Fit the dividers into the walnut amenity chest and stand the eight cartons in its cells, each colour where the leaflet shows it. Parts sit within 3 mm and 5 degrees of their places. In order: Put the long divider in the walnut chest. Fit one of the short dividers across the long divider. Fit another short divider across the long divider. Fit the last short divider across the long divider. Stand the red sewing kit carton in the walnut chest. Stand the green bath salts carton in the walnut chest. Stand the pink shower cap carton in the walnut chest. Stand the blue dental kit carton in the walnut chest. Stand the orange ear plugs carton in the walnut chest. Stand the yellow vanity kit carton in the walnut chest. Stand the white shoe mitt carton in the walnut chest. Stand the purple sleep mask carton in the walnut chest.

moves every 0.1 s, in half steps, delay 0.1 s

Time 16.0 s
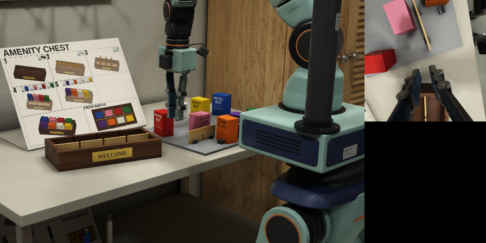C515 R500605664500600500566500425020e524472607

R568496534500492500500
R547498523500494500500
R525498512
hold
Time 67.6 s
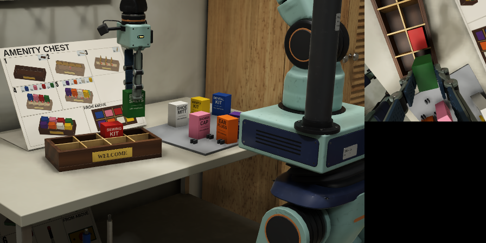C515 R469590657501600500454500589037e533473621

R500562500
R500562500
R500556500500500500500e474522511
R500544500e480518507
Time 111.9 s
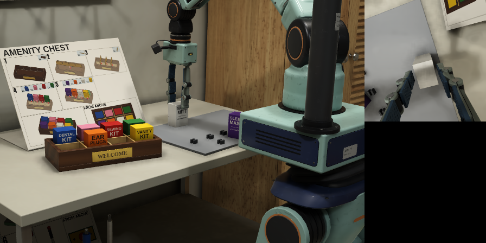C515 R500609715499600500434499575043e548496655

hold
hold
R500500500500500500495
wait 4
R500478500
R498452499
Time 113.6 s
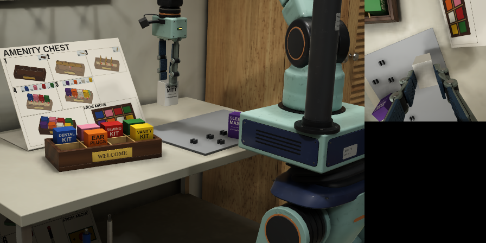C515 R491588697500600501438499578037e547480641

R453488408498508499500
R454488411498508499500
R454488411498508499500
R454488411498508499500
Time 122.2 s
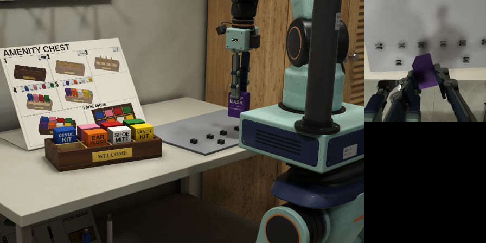C515 R543591684500600501552499585037e563463622

R416462456498478499500
R406486450498476499500
R403496446500476500500
R401496445499474502500
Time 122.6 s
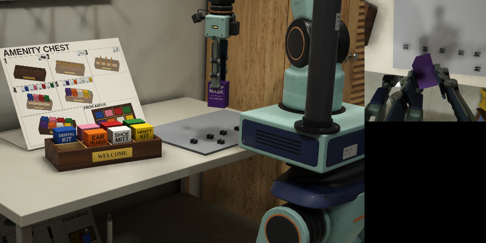C515 R525584674501600501538499593037e561460614

R403496446499474502500
R403498446499476502500
R403498446499476502500
R403498446499474502500
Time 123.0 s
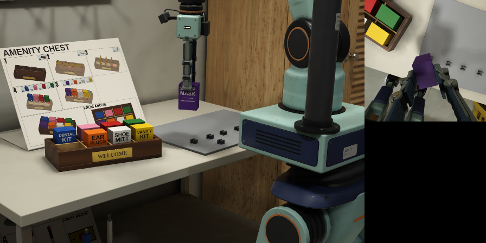C515 R504583662500600501520499598037e555460612

R402496448499474502500
R403496446497474501500e464514514
R403496446500474500500e462518515
R404498449500476500500e458520509
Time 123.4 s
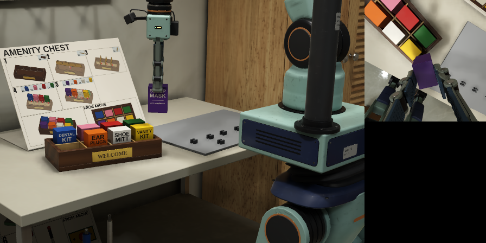C515 R483582651500600500500500600037e547463613

R403498446499474502500
R403496446499474502500
R405496447499474502500
R403498446499476502500
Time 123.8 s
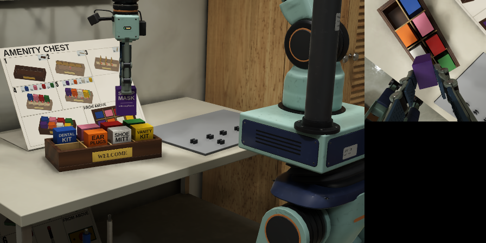C515 R462581639500600500480500598037e536468615

R405498447499476502500
R405498447501476503500
R408502450501476503500
R415510453499478502500
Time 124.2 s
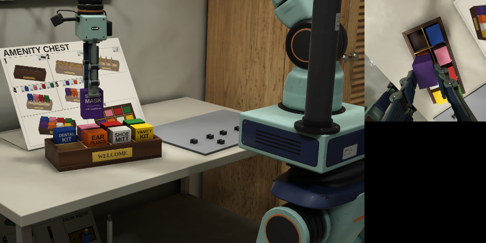C515 R441581628500600500463500593037e523476615

R445526471499486502500
R475534486
R494522498
R500506500
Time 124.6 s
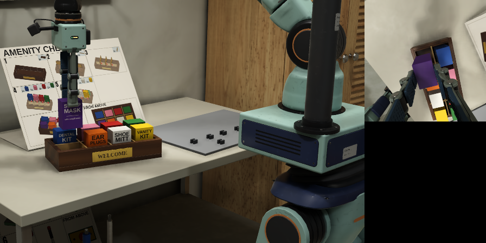C515 R431587622500600500455500589037e513484614

hold
hold
R502522501
R502546501500498500500
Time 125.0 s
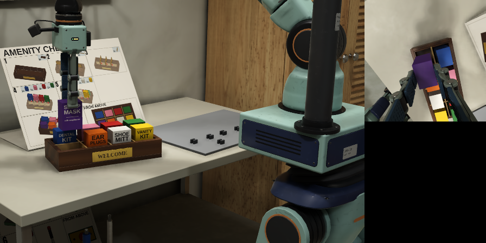C515 R431587622499600500455500589037e513484614

R502562501
R500562500
R500560500
R500556500
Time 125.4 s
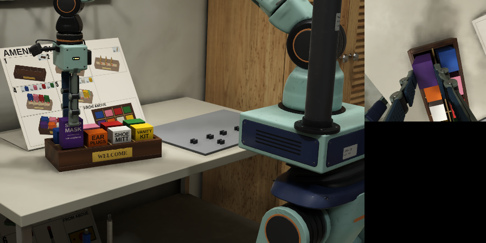C515 R432600622500600500454500589037e510488616

R500544500
R500528500
R500514500
hold
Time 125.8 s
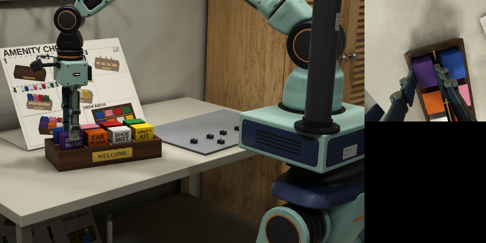C515 R432608622500600500454500589037e507492617

hold
R500500500500500500510
R500500500500500500503
hold
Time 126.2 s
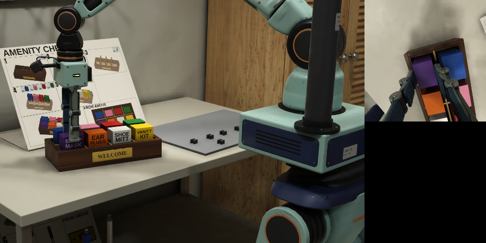C515 R432609622500600500454500589043e507493617

hold
hold
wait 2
R502478501
R505454504
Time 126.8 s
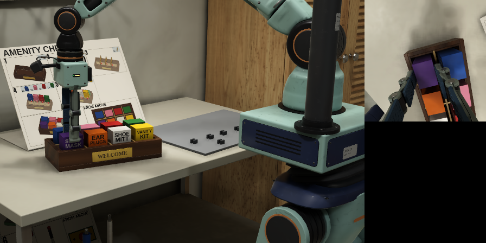C515 R432608622500600500454500589040e507493617

R523438511
R545432522500500500540
R559432530500500500540
R563434532499500497540
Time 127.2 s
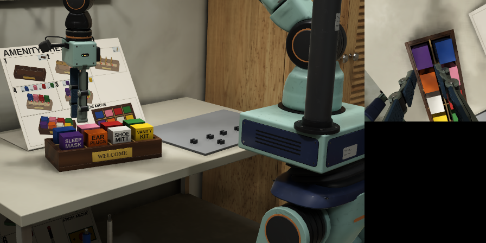C515 R438595626499600500454499589042e514484617

R563438532499500497540
R558442532499500497532
R545454522
R530470516
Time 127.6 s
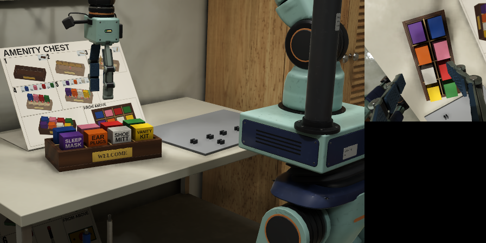C515 R451581633499600500454500589091e528473617

R514486508
hold
R500500500
hold
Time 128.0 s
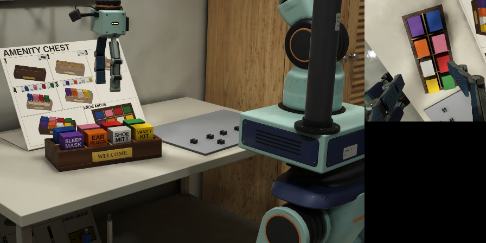C515 R454579634500600499454500589090e531471616

hold
hold
hold
hold
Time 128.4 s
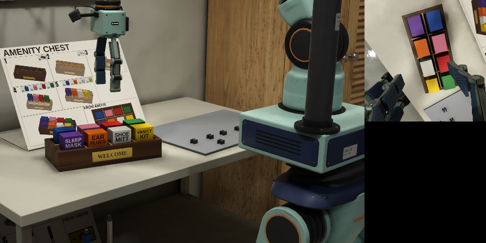C515 R454579634500600499454501589090e531471616

hold
hold
hold
hold
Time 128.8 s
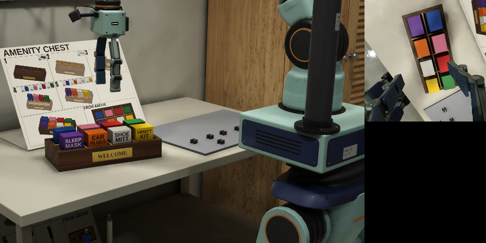C515 R454579634500600499454501589091e531471616

done
